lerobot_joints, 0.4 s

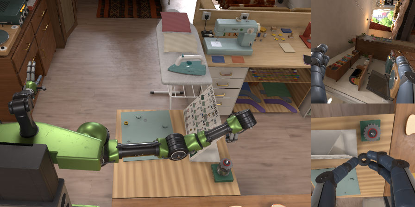R joints 78 78 46 44 -113 116, 291 -880 1058, 0 0 -100, -99 -13 0, 16, tips 0 -17 145, 12 15 147, -12 17 147. L joints 0 18 138 0 -87 0, 642 220 1121, 95 0 32, 32 0 -95, 126, tips 0 75 145, 12 -74 147, -12 -74 147. Torso joints 422. Base. Camera -622 -440 2203, 70 -3 -71, 3 -100 7
{"right_j1.pos": 78.3, "right_j2.pos": 78.2, "right_j3.pos": 45.5, "right_j4.pos": 44.1, "right_j5.pos": -112.6, "right_j6.pos": 116.2, "right_grip.pos": 13, "right_thumb_x.pos": 0.0, "right_thumb_y.pos": -17.2, "right_thumb_z.pos": 145.5, "right_index_x.pos": 11.5, "right_index_y.pos": 15.4, "right_index_z.pos": 146.8, "right_middle_x.pos": -11.5, "right_middle_y.pos": 17.0, "right_middle_z.pos": 146.6, "left_j1.pos": 0.2, "left_j2.pos": 18.0, "left_j3.pos": 138.0, "left_j4.pos": 0.3, "left_j5.pos": -87.2, "left_j6.pos": -0.1, "left_grip.pos": 100, "left_thumb_x.pos": 0.0, "left_thumb_y.pos": 75.2, "left_thumb_z.pos": 145.4, "left_index_x.pos": 11.5, "left_index_y.pos": -74.1, "left_index_z.pos": 146.5, "left_middle_x.pos": -11.5, "left_middle_y.pos": -74.1, "left_middle_z.pos": 146.5, "t1.pos": 421.7, "forward.pos": 0.0, "left.pos": 0.0, "turn_left.pos": 0.0}

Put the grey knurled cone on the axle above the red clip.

{"right_j1.pos": 81.6, "right_j2.pos": 76.2, "right_j3.pos": 34.4, "right_j4.pos": 42.0, "right_j5.pos": -107.4, "right_j6.pos": 101.3, "right_grip.pos": 1, "right_thumb_x.pos": 0.0, "right_thumb_y.pos": -12.9, "right_thumb_z.pos": 144.1, "right_index_x.pos": 11.5, "right_index_y.pos": 11.6, "right_index_z.pos": 145.7, "right_middle_x.pos": -11.5, "right_middle_y.pos": 13.0, "right_middle_z.pos": 145.6, "left_j1.pos": 0.2, "left_j2.pos": 18.1, "left_j3.pos": 137.9, "left_j4.pos": 0.3, "left_j5.pos": -87.3, "left_j6.pos": 0.0, "left_grip.pos": 100, "left_thumb_x.pos": 0.0, "left_thumb_y.pos": 75.2, "left_thumb_z.pos": 145.4, "left_index_x.pos": 11.5, "left_index_y.pos": -74.1, "left_index_z.pos": 146.5, "left_middle_x.pos": -11.5, "left_middle_y.pos": -74.1, "left_middle_z.pos": 146.5, "t1.pos": 421.7, "forward.pos": -0.1, "left.pos": -0.2, "turn_left.pos": 0.0}
